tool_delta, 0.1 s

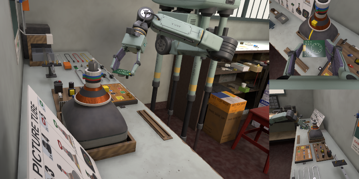R -23 233 769, -28 74 -61, -91 0 42, 69. Base. Camera 1209, 3 38 93, 100 -8 0

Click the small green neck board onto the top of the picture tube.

R538501479514500486490 B500500500
